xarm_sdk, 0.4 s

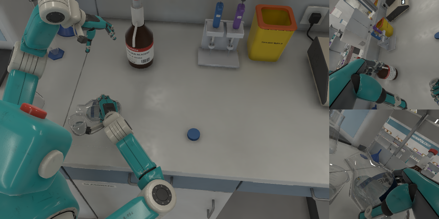R 305 190 980, -7 56 -82, 47 75 47, 63, tips 13 -11 80, 13 64 83, 3 63 83, -8 63 81, -19 60 72. L 362 205 1212, 0 0 -100, -100 0 0, 63, tips 10 8 81, 14 -69 82, 3 -70 83, -8 -70 80, -19 -69 68. Camera 122 -313 1720, 38 42 -83, 76 -65 2
right.set_servo_cartesian([305.0, 190.4, 980.3, 150.1, -18.4, 158.1])
right.set_gripper_position(850)
right.move_thumb(13.0, -11.4, 80.0)
right.move_index(13.2, 64.1, 82.7)
right.move_middle(2.7, 63.0, 82.9)
right.move_ring(-8.5, 62.7, 80.7)
right.move_little(-18.7, 60.5, 71.6)
left.set_servo_cartesian([362.5, 204.9, 1211.7, 179.9, -0.1, -90.0])
left.set_gripper_position(850)
left.move_thumb(9.9, 7.6, 81.3)
left.move_index(13.9, -69.4, 82.1)
left.move_middle(2.7, -69.7, 82.7)
left.move_ring(-8.3, -70.3, 80.2)
left.move_little(-18.6, -68.6, 67.6)

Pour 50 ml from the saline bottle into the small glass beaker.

right.set_servo_cartesian([302.5, 191.9, 983.9, 150.4, -6.3, 158.3])
right.set_gripper_position(670)
right.move_thumb(11.5, 23.2, 82.2)
right.move_index(13.3, 45.8, 82.9)
right.move_middle(3.2, 48.5, 81.1)
right.move_ring(-8.4, 60.3, 80.9)
right.move_little(-18.5, 59.3, 72.2)
left.set_servo_cartesian([362.5, 205.0, 1211.7, 180.0, 0.0, -90.0])
